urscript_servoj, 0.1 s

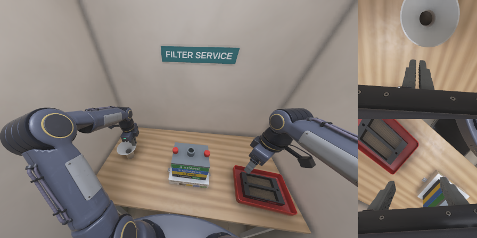R joints -12 -5 -4 109 -20 80 -29, 334 -252 1105, 1 1 -100, -67 74 0, 80. L joints 15 26 4 92 -25 60 -88, 474 337 960, 0 0 -100, 100 3 0, 5. Torso joints 516. Base. Camera 56 11 1540, 76 10 -65, 13 -99 0
servoj([-0.2178, -0.0887, -0.0648, 1.8976, -0.3509, 1.3908, -0.5048]) # right
rq_move(70) # right
servoj([0.2592, 0.4521, 0.0666, 1.6127, -0.4288, 1.0495, -1.5276]) # left
rq_move(243) # left
set_torso([0.516])
set_base([0.000, 0.000, 0.0000])

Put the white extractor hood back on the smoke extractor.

servoj([-0.2032, -0.1191, -0.0882, 1.9182, -0.3656, 1.3894, -0.6106]) # right
servoj([0.3310, 0.5098, 0.0297, 1.5315, -0.4047, 1.0325, -1.5239]) # left
rq_move(237) # left
set_base([0.000, 0.000, 0.0001])
